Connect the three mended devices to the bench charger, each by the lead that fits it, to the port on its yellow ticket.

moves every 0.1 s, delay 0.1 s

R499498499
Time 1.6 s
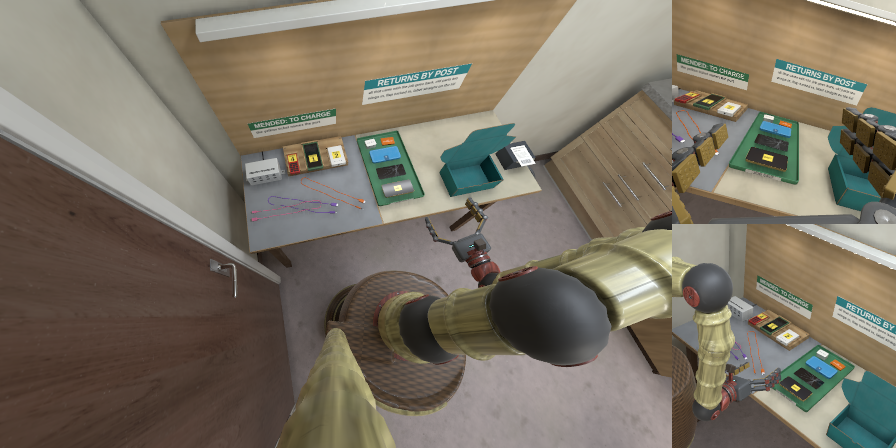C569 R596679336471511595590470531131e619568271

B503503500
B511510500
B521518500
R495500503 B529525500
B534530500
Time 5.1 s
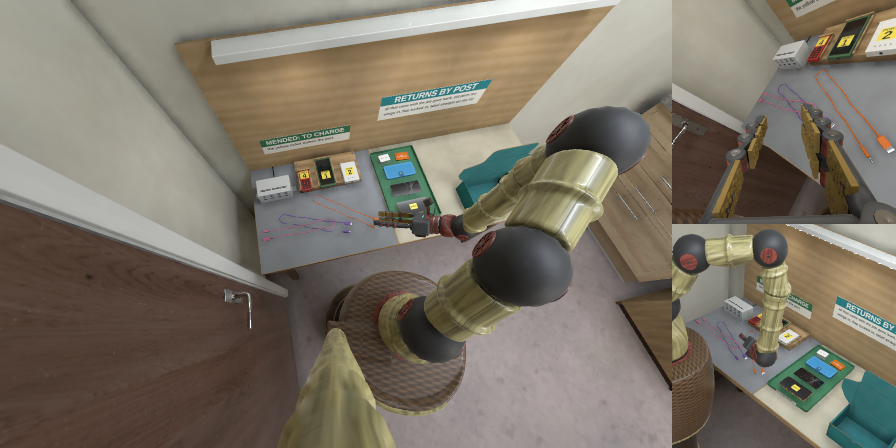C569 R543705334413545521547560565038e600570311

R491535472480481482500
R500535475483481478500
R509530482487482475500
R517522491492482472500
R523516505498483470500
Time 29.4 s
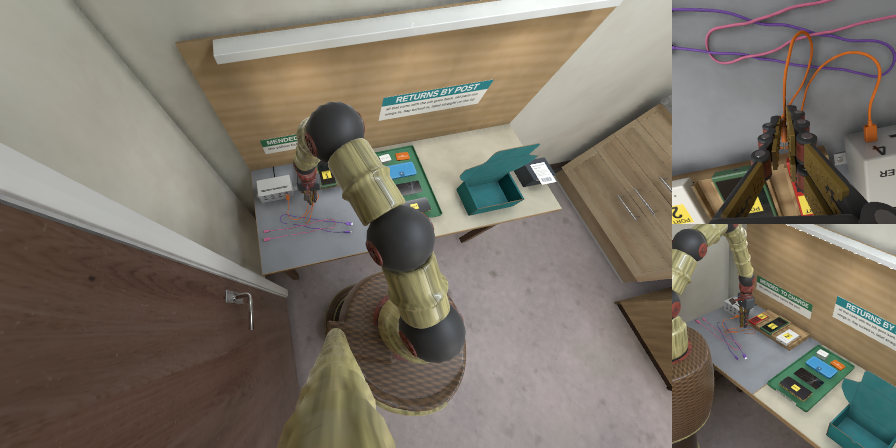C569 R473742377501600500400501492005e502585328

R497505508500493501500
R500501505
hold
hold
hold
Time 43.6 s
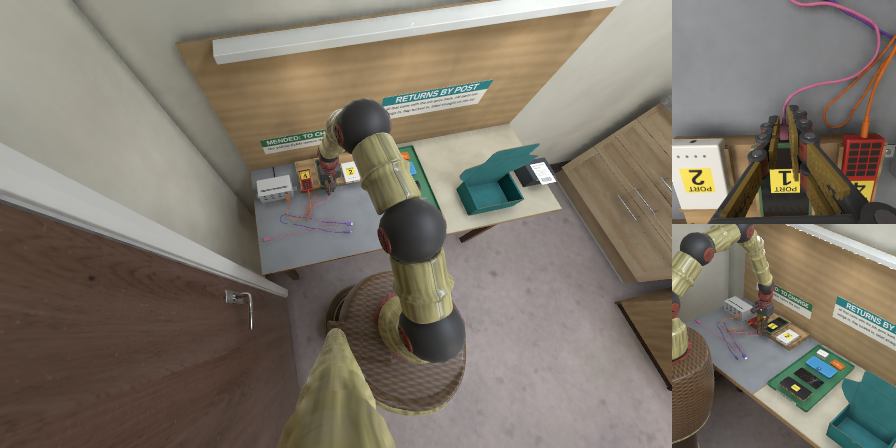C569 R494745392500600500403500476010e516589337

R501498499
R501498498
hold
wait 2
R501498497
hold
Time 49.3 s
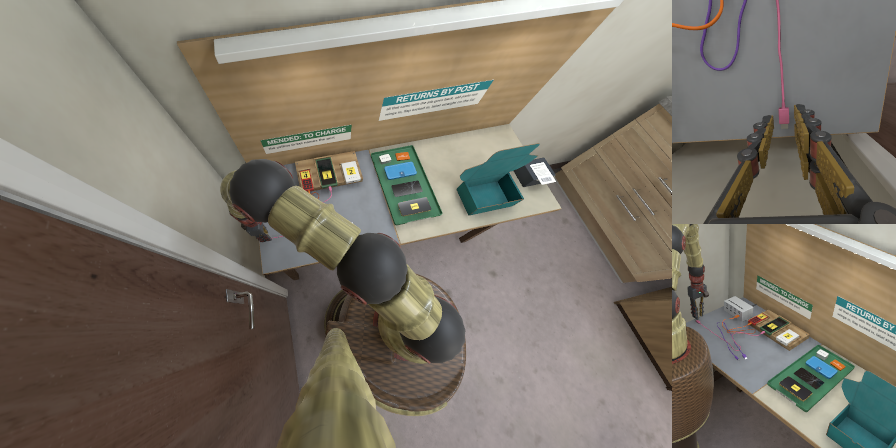C569 R424744334500600500521500402025e472587300

R504518499
R502512499
R502507498500500500476
R500501499
hold
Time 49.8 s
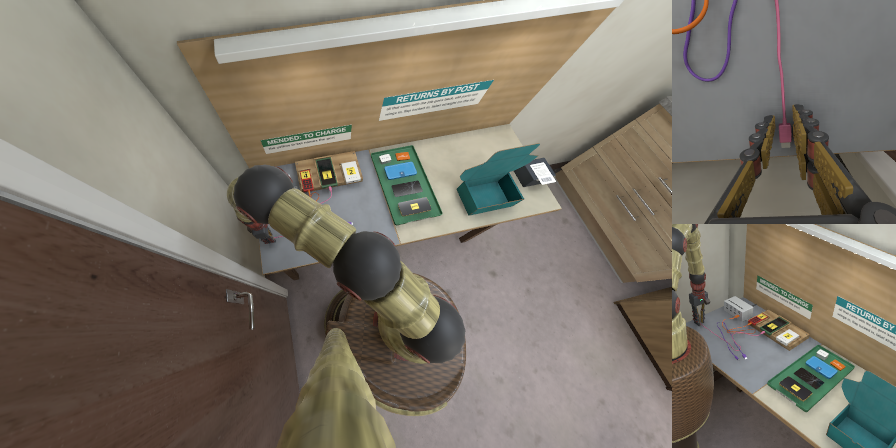C569 R426753334500600500520500402020e470594302

hold
hold
hold
hold
hold
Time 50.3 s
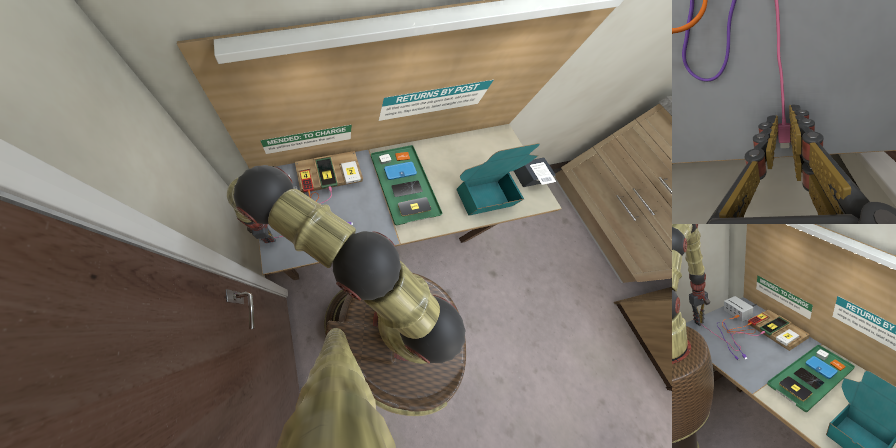C569 R425753334500600500520500402014e470594302

hold
hold
R501491500
R500482503500502500500
R499471511500509500500
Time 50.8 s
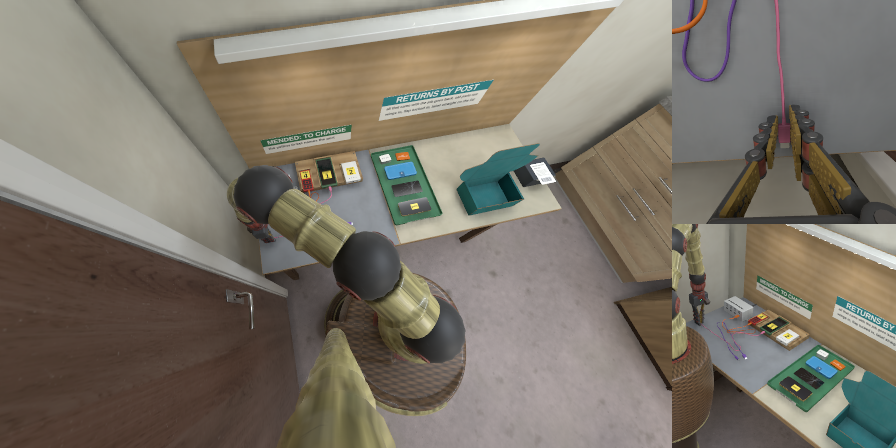C569 R426751334500600500520500402014e471592302

R499467518500518500500
R499472524500525500500
R498481526500529500500
R498490526500530500500
R497493526501531500500
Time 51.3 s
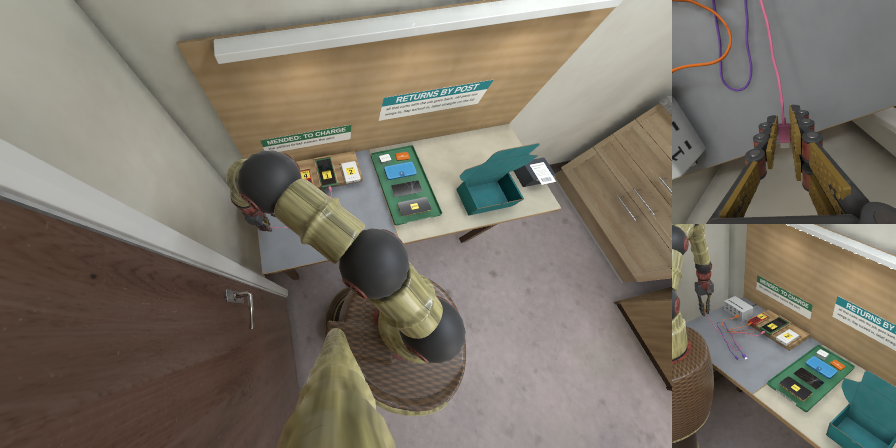C569 R424740344500600500485500401014e475587305

R498496524501531500500
R499500522501531500500
R498503520500532500500
R498505519500532500500
R499507519501531500500
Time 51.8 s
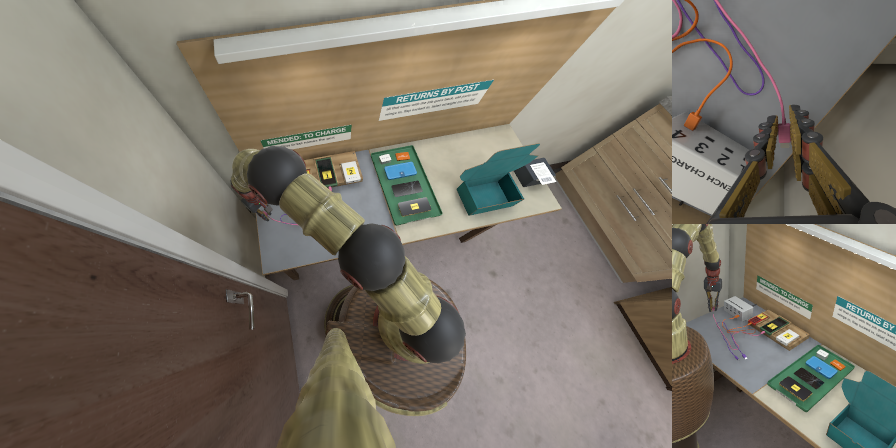C569 R423739357500600500433500426014e476592310

R499508518501531500500
R498508515501528500500
R498508512501524501500
R499506510501515501500
R499503509501506500500
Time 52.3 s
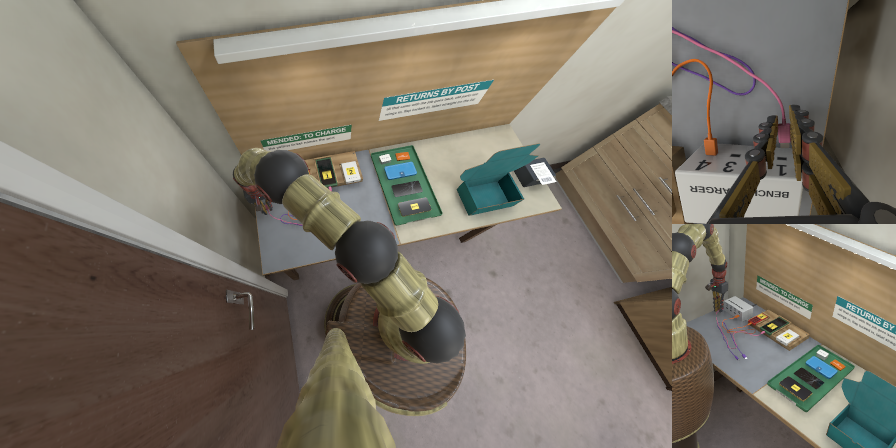C569 R422745367500600500404500474014e476602316

R499500505
R501499501500500500500
hold
hold
hold
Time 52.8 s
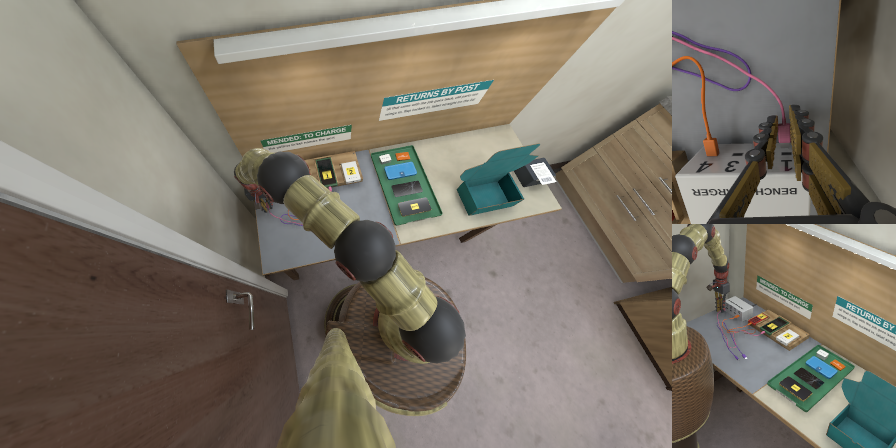C569 R421746369500600500403500476014e476603316

hold
R500498498
R500497498
R501497498
hold
hold
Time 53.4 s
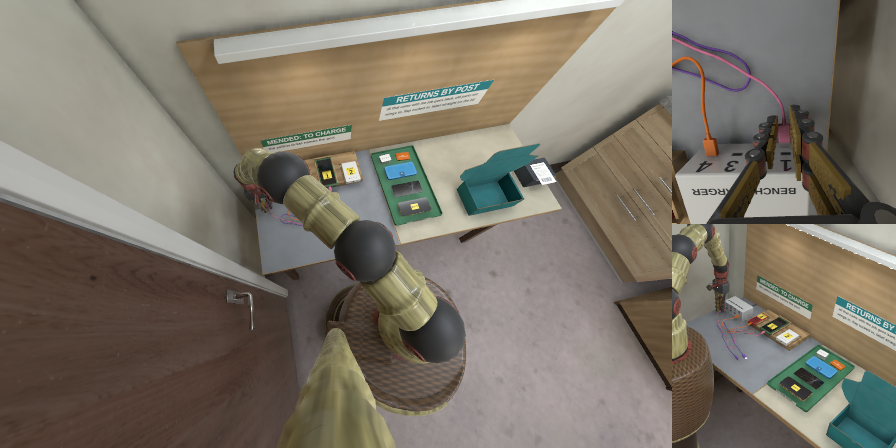C569 R421746369500600500403500476014e476603316

hold
R500498500
R499498502
R499498503
R499498504
R500498504
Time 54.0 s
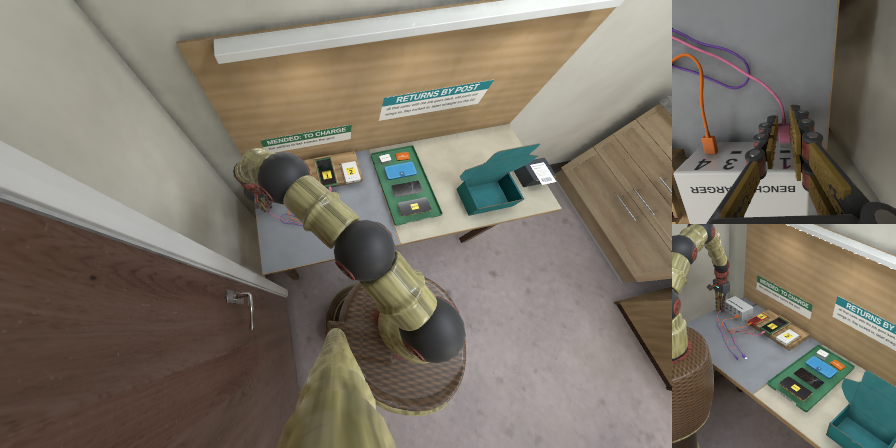C569 R420746370500600500403500476014e476604317

R500498504
R500498504
R500498504501501501500
R499497505
R499496507502500501500
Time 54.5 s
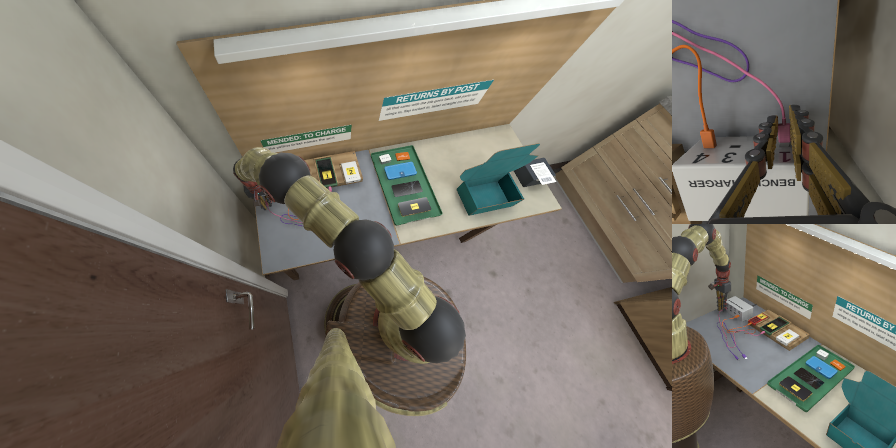C569 R420746373500600500403500477014e476606318

R498495509
R498494510503500501500
R497493512504500501500
R497493513505501501500
R497492514505501502500
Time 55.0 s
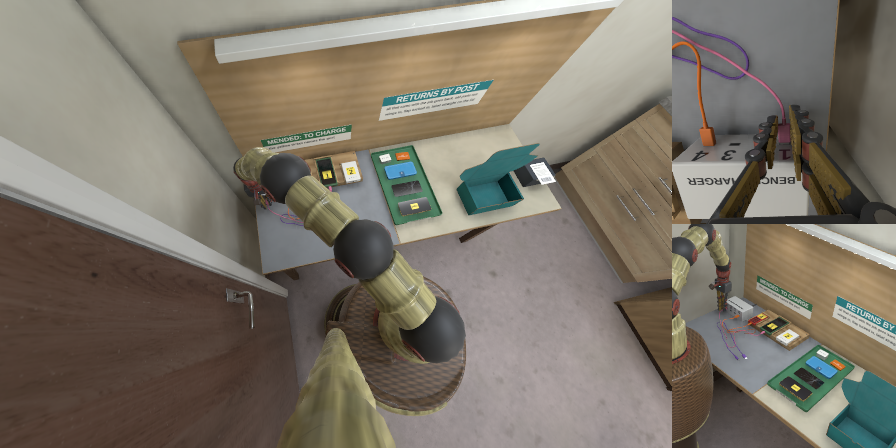C569 R420746375500600500403500476014e476607319

R497491514505500502500
R496490517505500502500
R496489519506500502500
R495488520
R495488520506501502500
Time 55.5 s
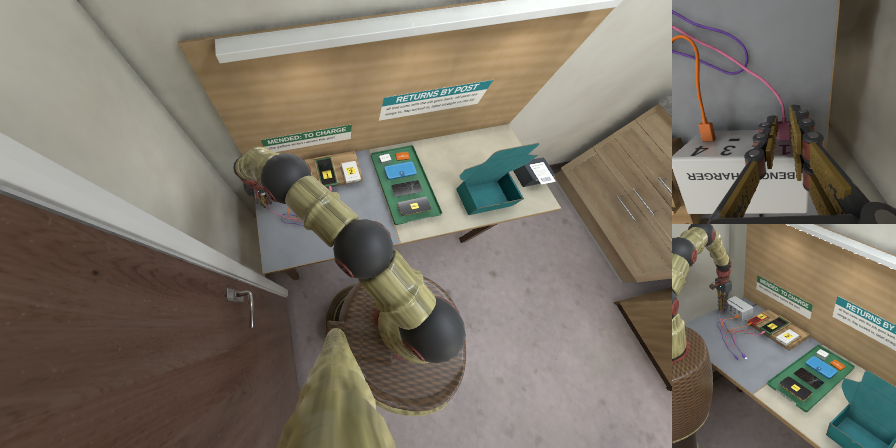C569 R419746377500600502403501476015e477608321

R501498499500500500500
hold
hold
hold
R502498501
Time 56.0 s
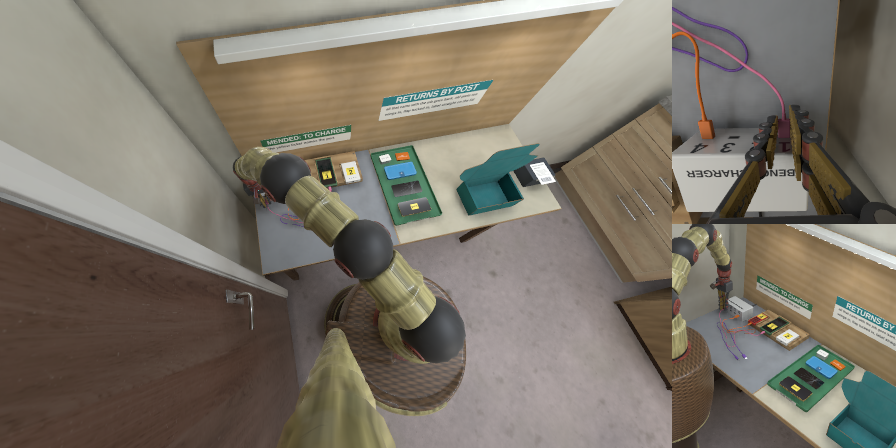C569 R419746375500600501403500476014e476607319

hold
hold
R502498500
R502499498
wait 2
R502499498500500500510
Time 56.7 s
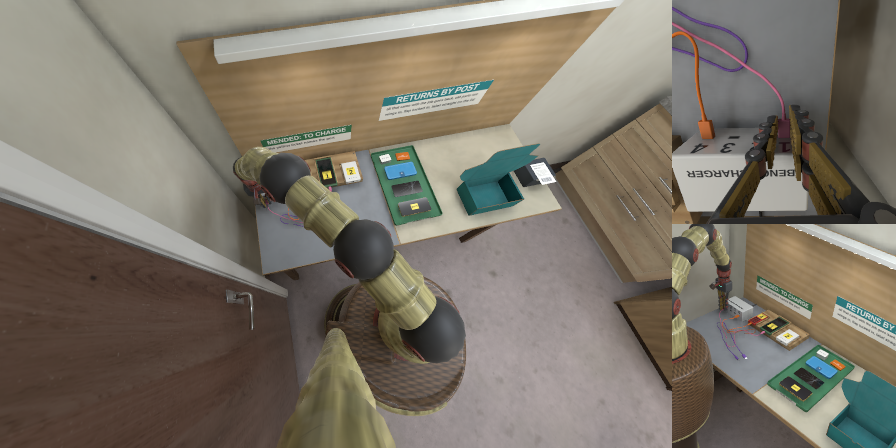C569 R419746375500600502403500476014e476606318

R502499498500500500508
hold
hold
hold
hold
R502495499
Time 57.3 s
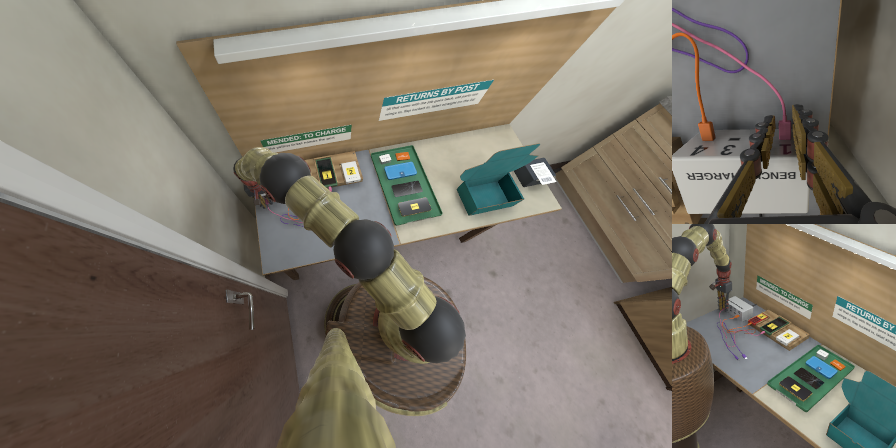C569 R420746375500600502403500476022e476606318

R504489497
R509483496501502502500
R519481494505509507500
R526482493509513511500
R519487494507509508500
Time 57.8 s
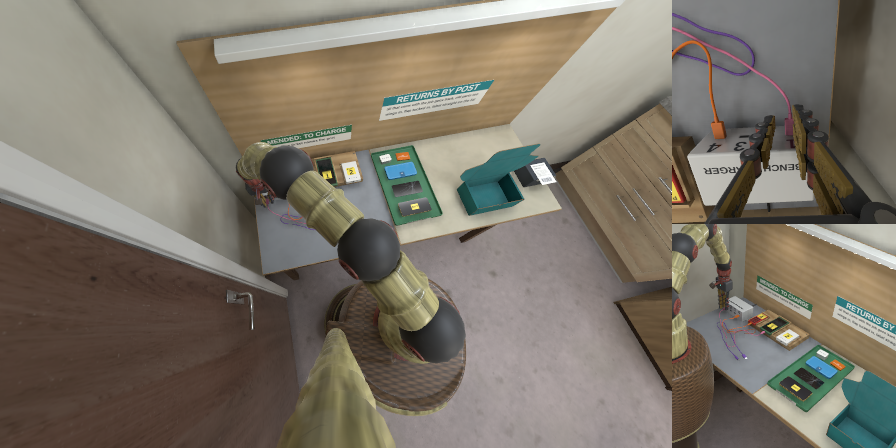C569 R425740373494600507401495484022e483592315

R507494496502503503500
hold
R505499499502502502504
R522493495510507510500
R535488490514510516500
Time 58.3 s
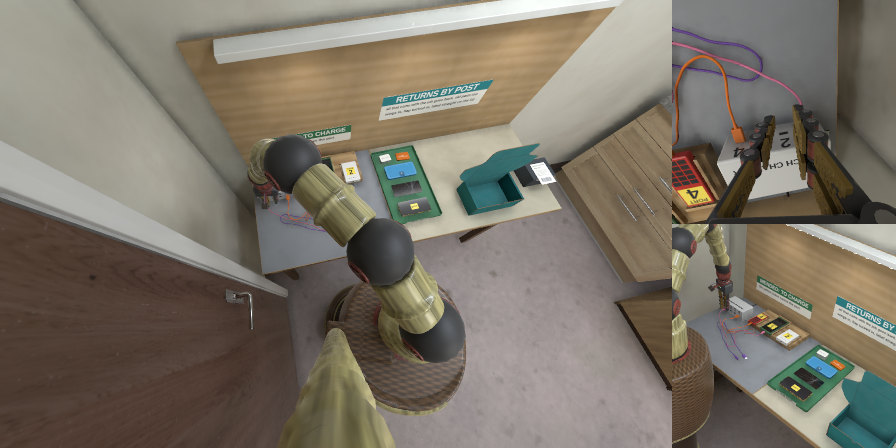C569 R429739373488598513401489490022e484589315

R536488489512508513500
R529492493508506508500
R523496496507504506500
R523497497507504507500
R531496493505511510500
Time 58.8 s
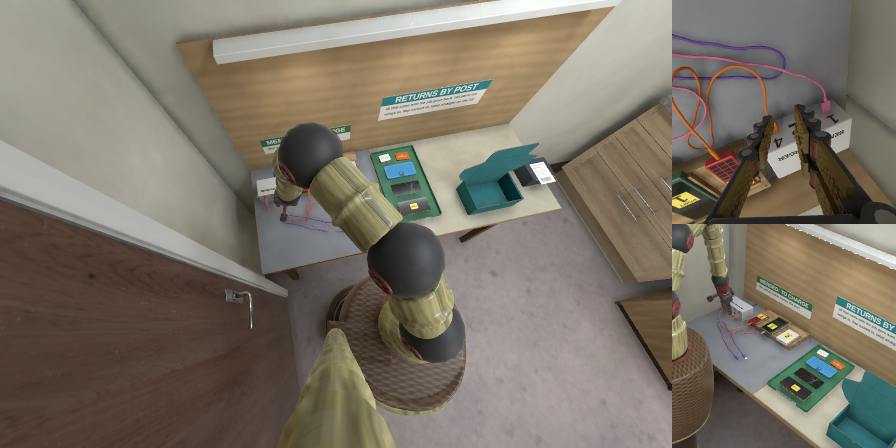C569 R443735370471589534405470498026e492579312

R541495489503520514500
R547495488501524516500
R547496488499526516500
R547498489496526514500
R546499489493526513500
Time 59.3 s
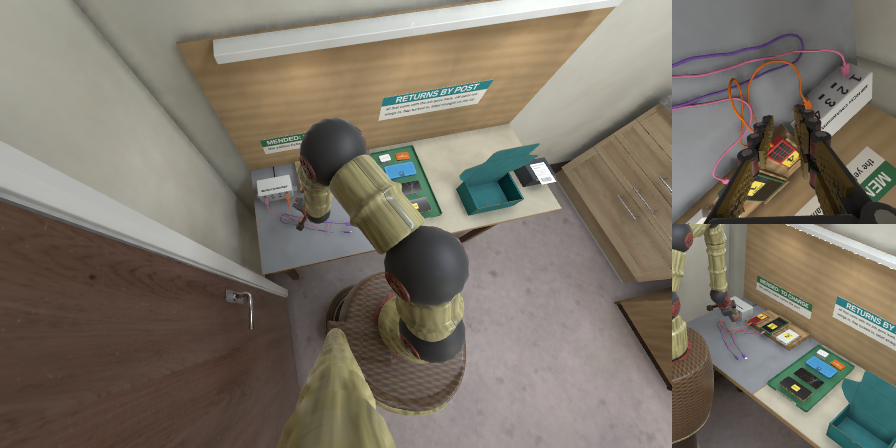C569 R464733365464579549420447528026e502577312

R546500489491527512500
R546501489489527510500
R545502489487527508500
R543501489485527506500
R541503489483527504500
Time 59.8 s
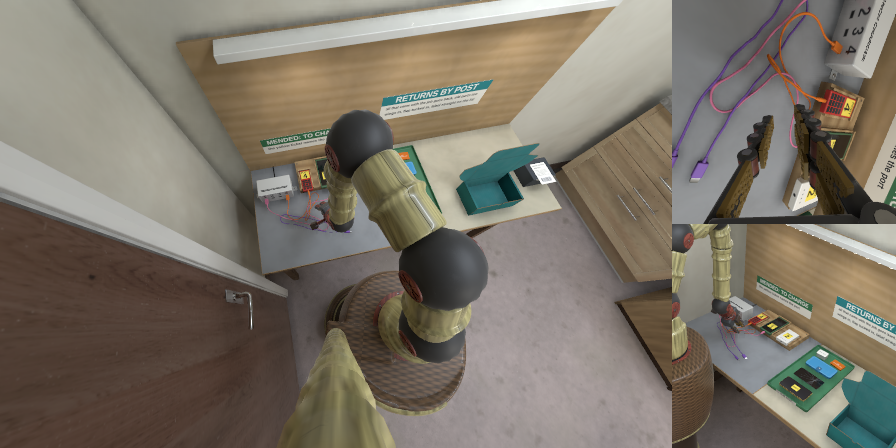C569 R488734360473582551456443569026e513574314

R539503490481527502500
R538504490479526499500
R536505490477523497500
R532506491476517494500
R526506492476510493500
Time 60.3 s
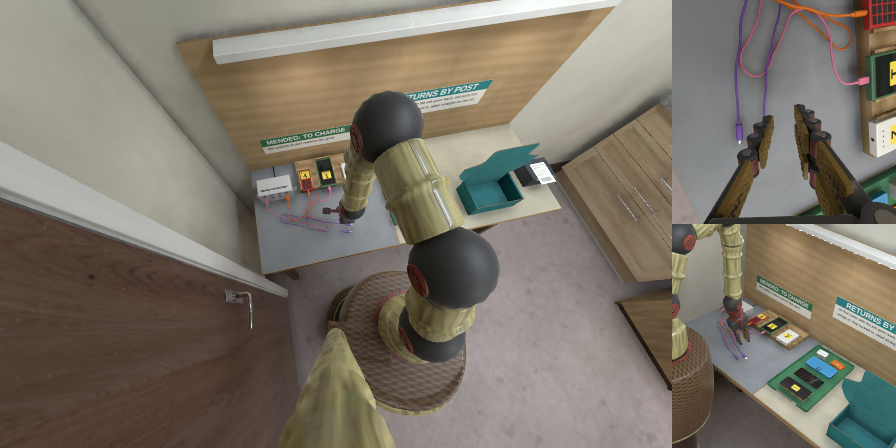C569 R511738354491597523502477597026e524569320

R517506494481504494500
R511505496489501496500
R506502497495500497500
R502499498498500499500
hold
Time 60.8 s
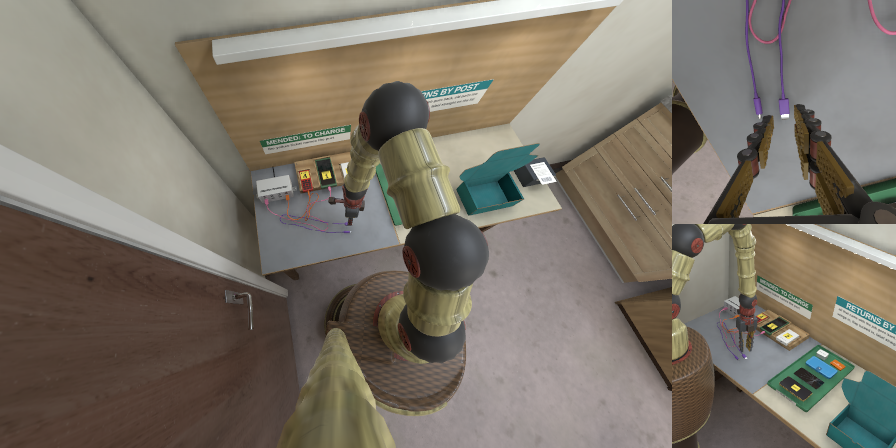C569 R517741352500600500507500600026e526571324

hold
hold
hold
hold
R500499499
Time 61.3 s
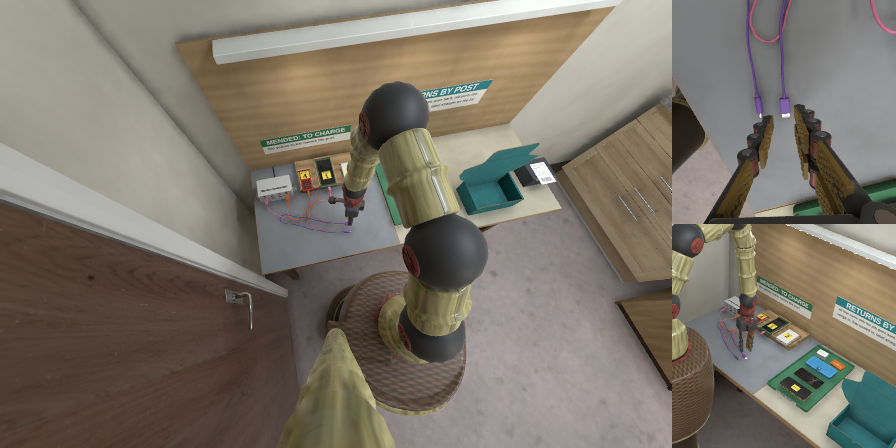C569 R517741352500600500507500600026e526571325

hold
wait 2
R496502500500500500497
R492506501501499500500
R489513500501497500500
R489519499500496501500
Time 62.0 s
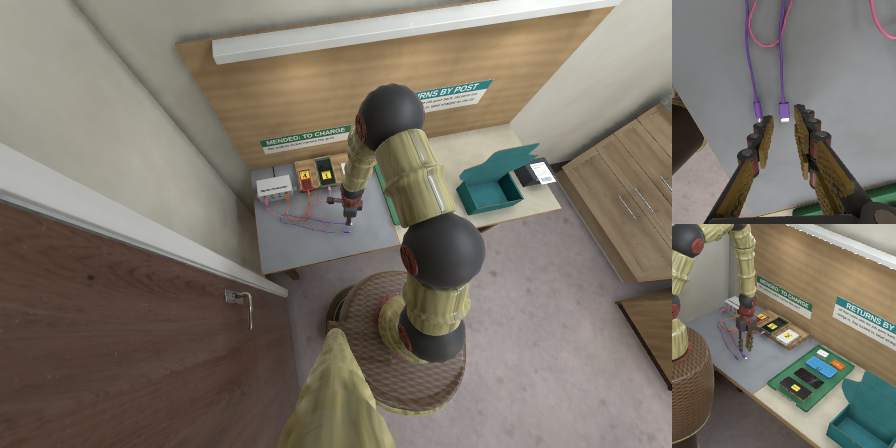C569 R515743353500600500507500600026e524573325

R493521499
R498519500
R500513500501500500500
R501507499501500500476
hold
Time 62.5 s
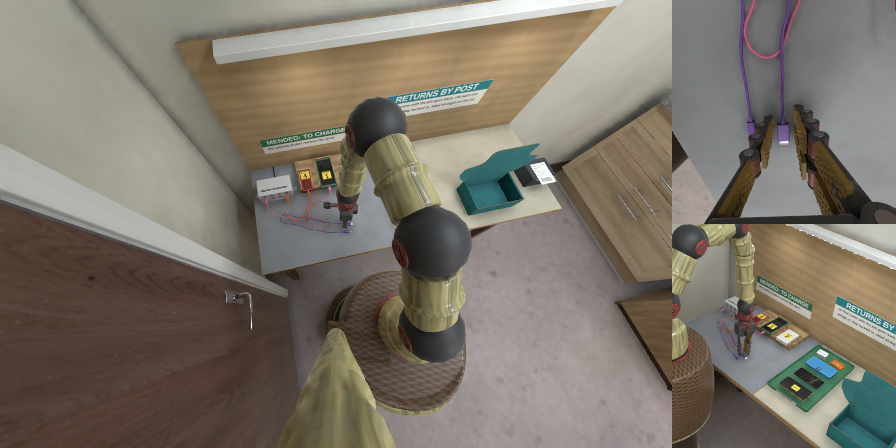C569 R512753353500600500503500600023e521582329

hold
hold
hold
hold
hold
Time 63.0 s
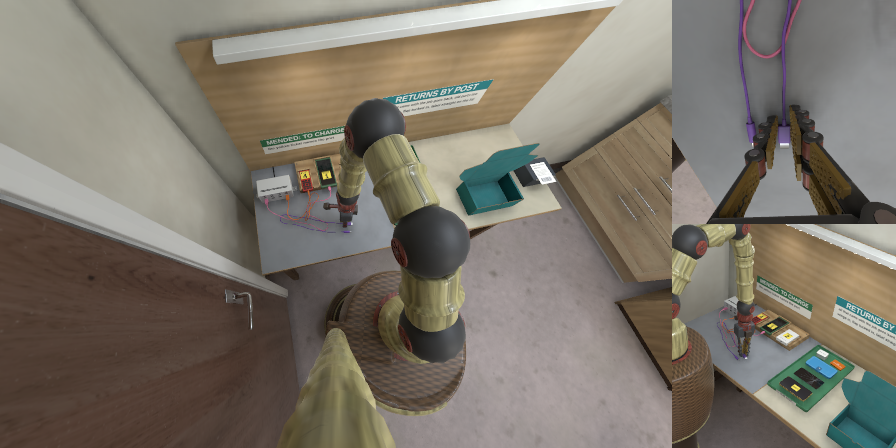C569 R512754353500600500503500600014e520583329

hold
hold
hold
R499490499
R496480500
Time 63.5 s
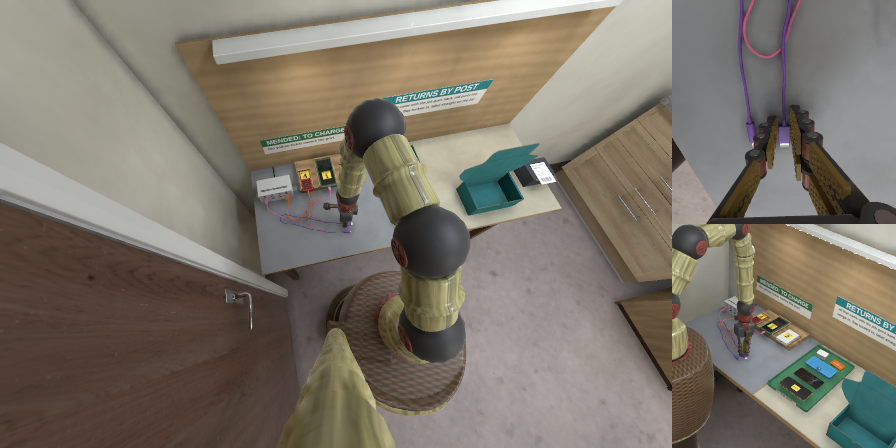C569 R512754353500600500503500600014e520582329

R485469502500496500500
R472463502500490500500
R459464505500484500500
R452471506500479500500
R448480507499476500500
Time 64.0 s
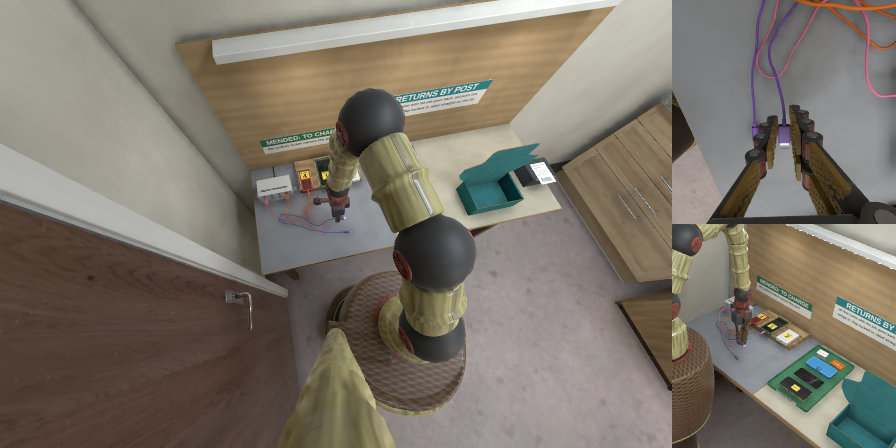C569 R497737355500600501486499599014e512570320

R447485508499475501500
R448490508499474501500
R448492508500472501500
R449497507500471501500
R449499508500471501500
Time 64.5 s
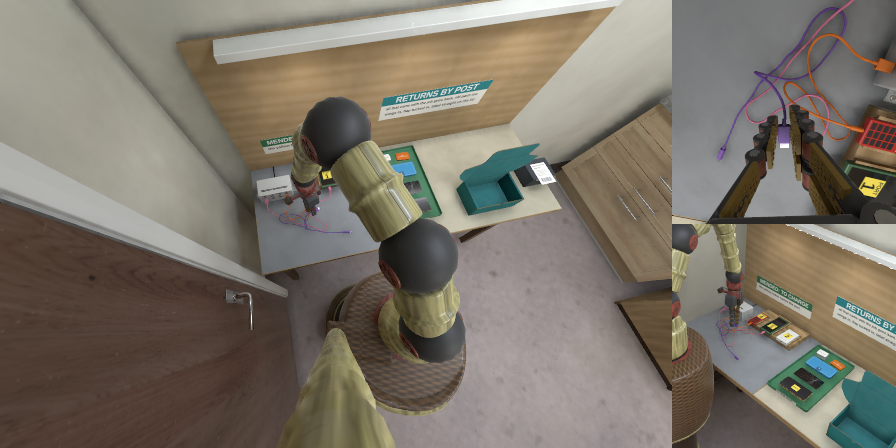C569 R472732359501600500445500583014e501571316

R452503508500470501500
R454505508501469501500
R457509508501468501500
R459511508500467501500
R464514508500466501500
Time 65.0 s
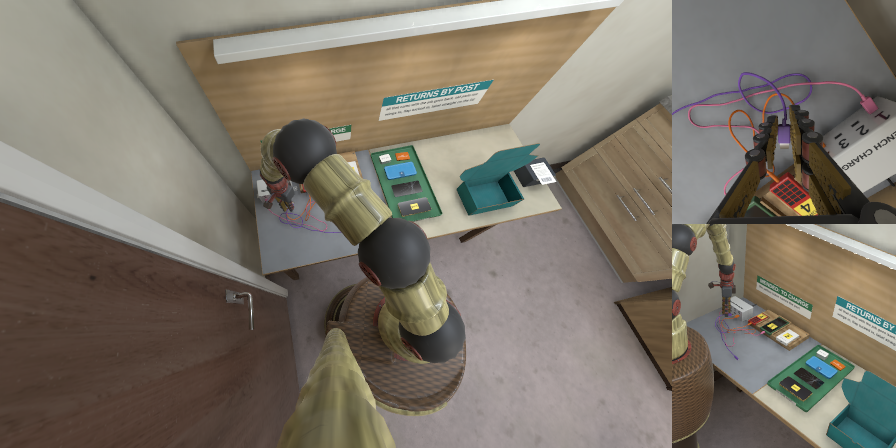C569 R446735363501600500408501540014e489582315

R469516509500466501500
R477516509500469501500
R483515509500474501500
R490511508501483501500
R495507508501493501500
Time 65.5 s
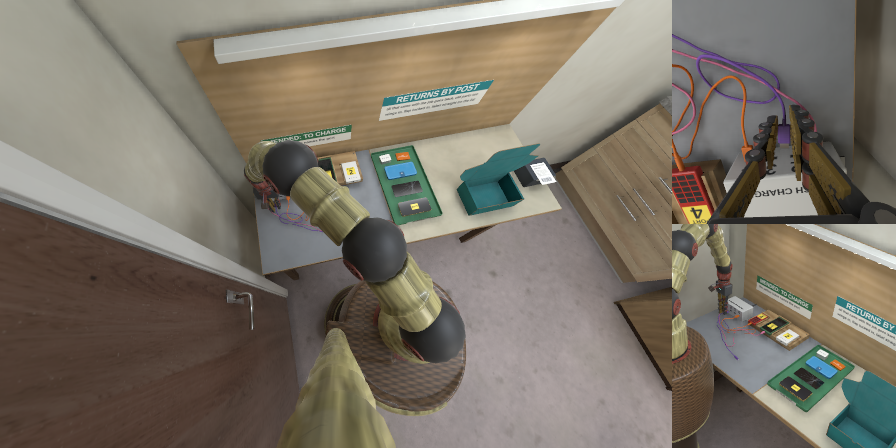C569 R431744368501600499401501483014e481597317

R499502504501498501500
hold
hold
hold
hold
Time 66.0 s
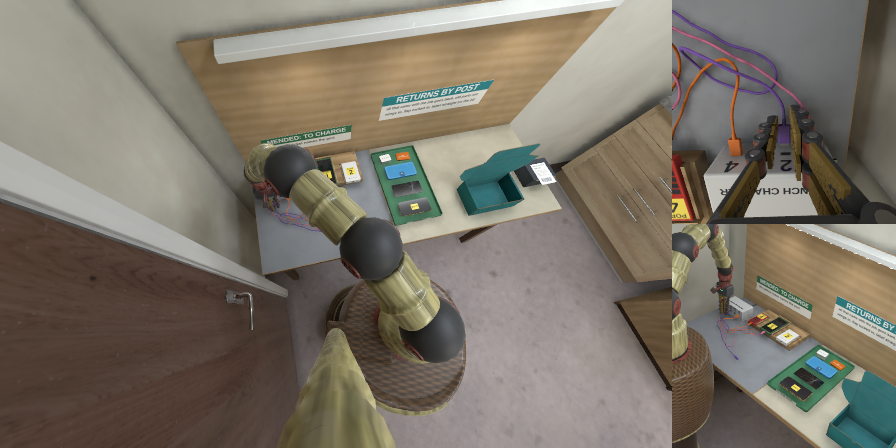C569 R429746371500600501403500476014e480600318

hold
hold
hold
hold
hold
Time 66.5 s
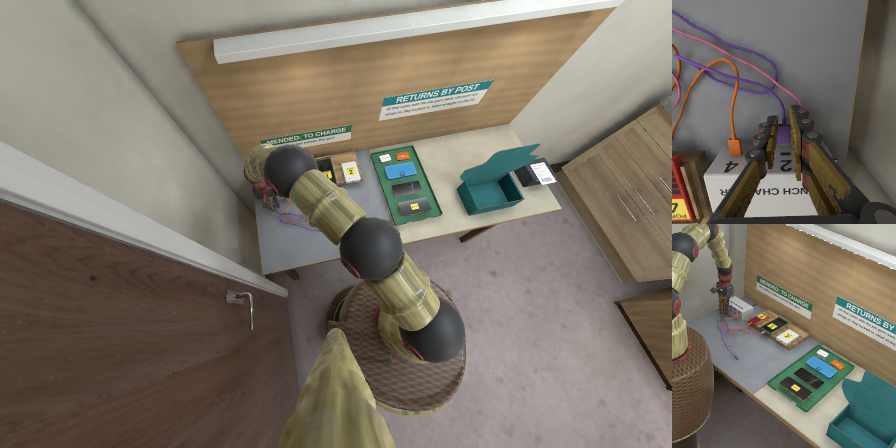C569 R429746371500600501403500476014e480600318

hold
hold
R500497500
R499497502
R499498504
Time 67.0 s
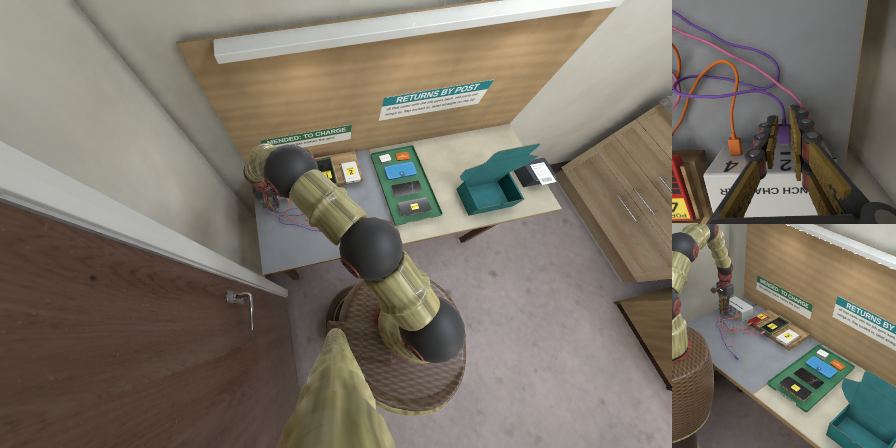C569 R429746371500600501403500476014e480600318

R499498505
R499498505
R500498504
R500498504
R499496506
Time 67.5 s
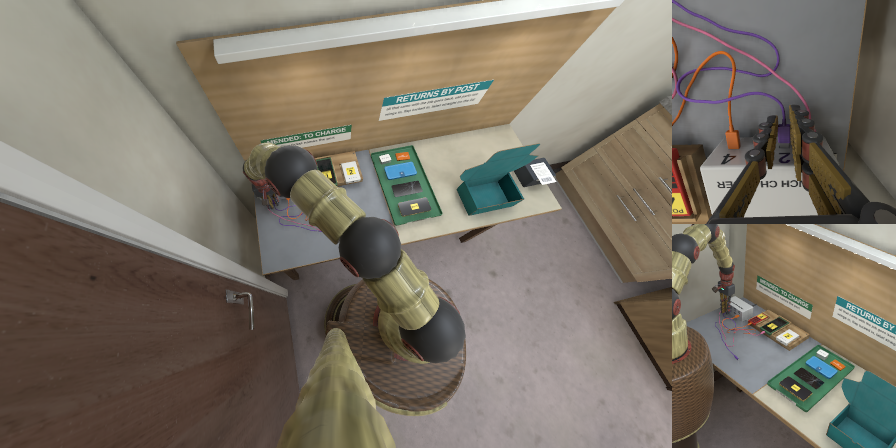C569 R428746374500600500403500476014e480602319

R499495508502500501500
R499495509503500501500
R498494510504500501500
R497493512504501502500
R497492514505501502500
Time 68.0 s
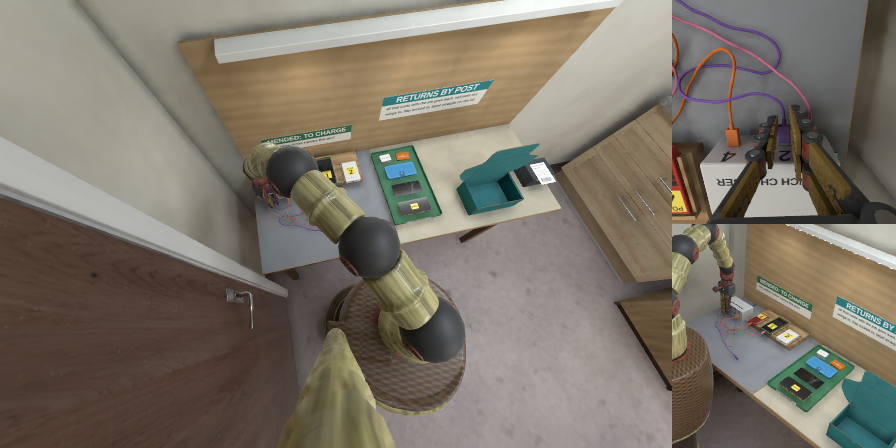C569 R428746376501600500403501476014e480603321

R496491516
R496490517505500502500
R496490518506500502500
R495489519507500502500
R495489519507501502500
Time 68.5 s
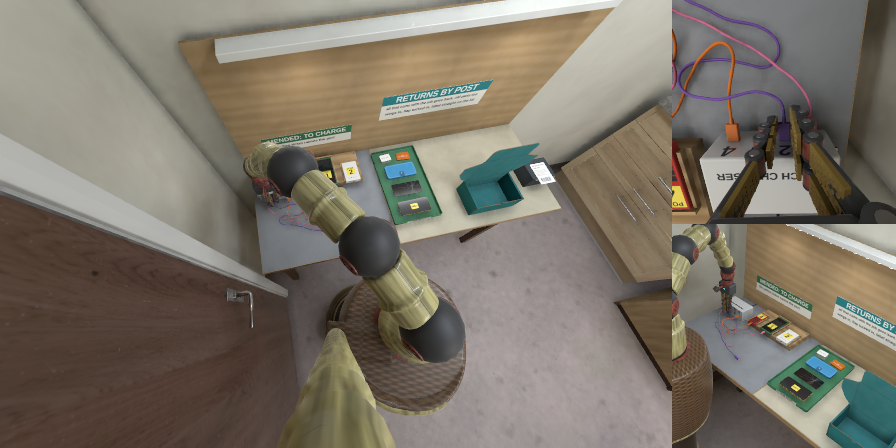C569 R428746378500600502403500476015e480604322

R495488520
R501498499500500500500
hold
hold
hold
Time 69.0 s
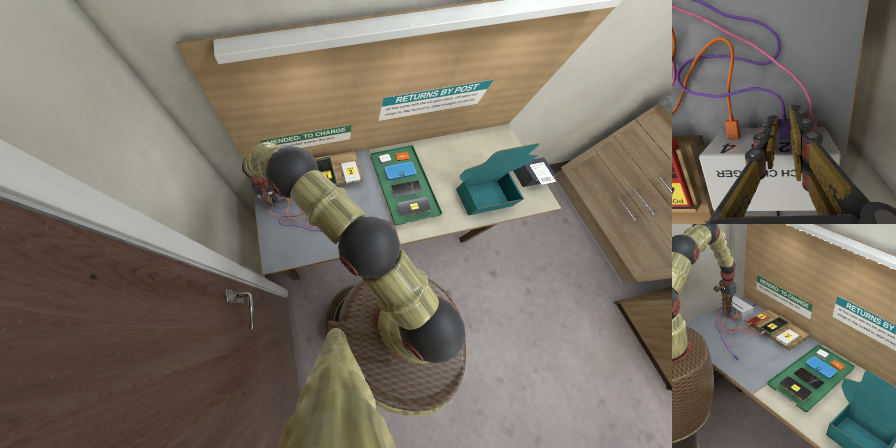C569 R427746377500600502403501476014e480603320

hold
hold
R502498499
R502499498
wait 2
R502499497500500500510
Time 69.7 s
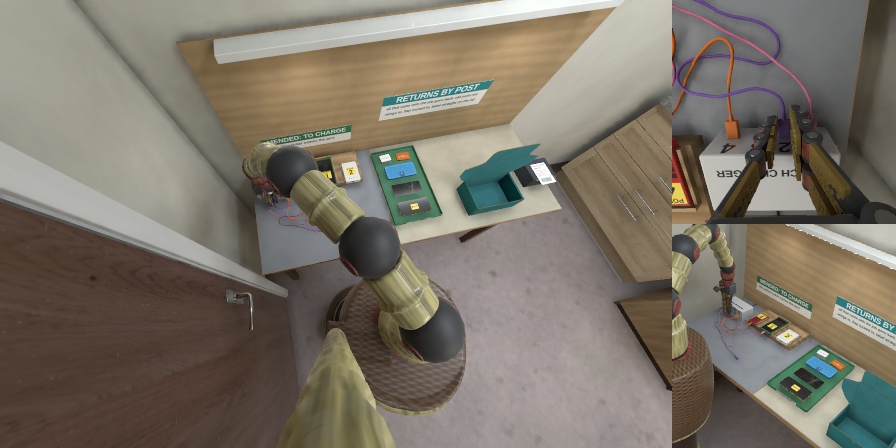C569 R427746377500600503403501476014e480603320

R502499497500500500508
hold
hold
hold
hold
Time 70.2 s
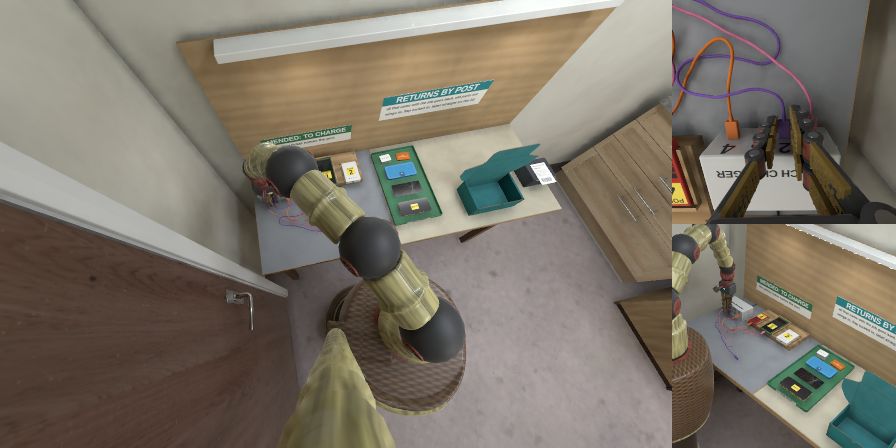C569 R428746376500600503403501476020e480603319

hold
R501497500
R503493499
R506486496
R512481493502504504500
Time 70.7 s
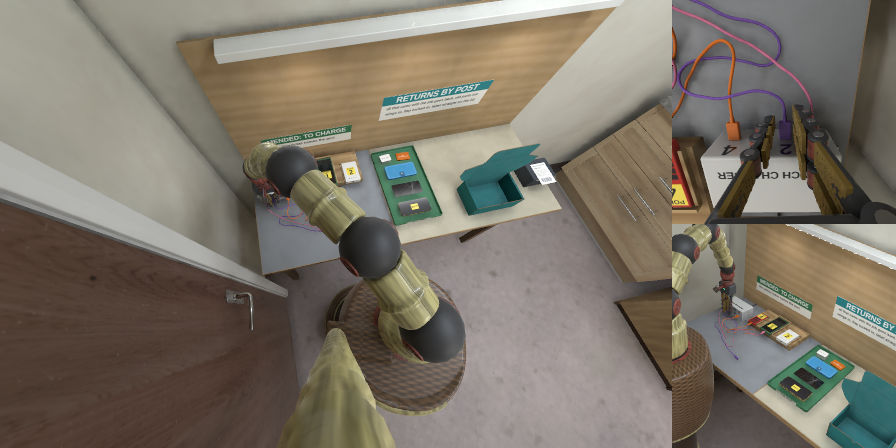C569 R428745376500600503403501476022e480602319

R521481490507511510500
R530482488513514515500
R539484484517513518500
R544487481518512519500
R547490481516513519500
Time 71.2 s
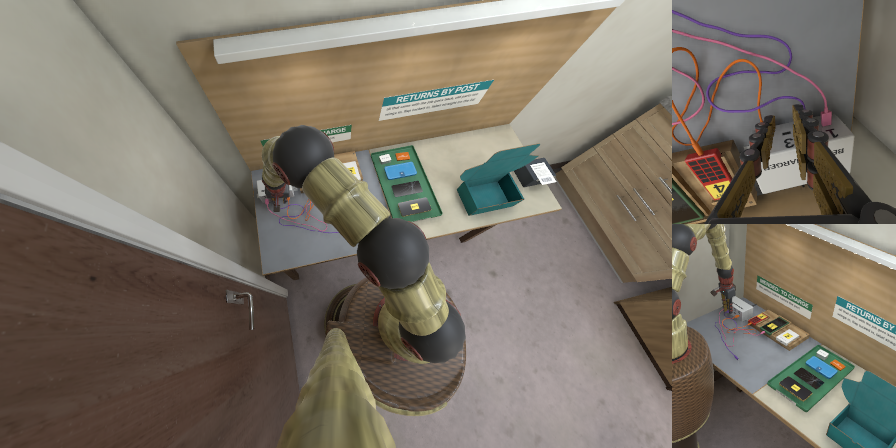C569 R440737372482596521402483492022e491582314

R547492482512517518500
R548495483507522517500
R546497483502526517500
R546498482497527516500
R547499482494528515500
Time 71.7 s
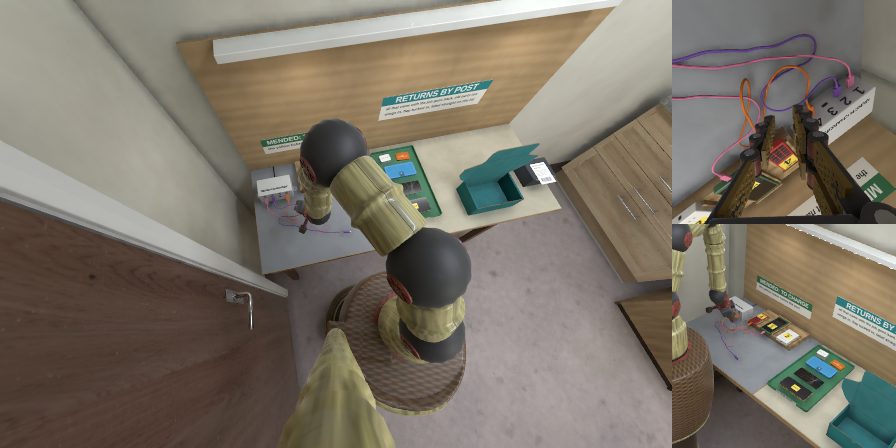C569 R465734362465580548415451519022e502576311

R547500482491528513500
R546501482488528511500
R544502483486528509500
R543504483483528506500
R541505483481529504500
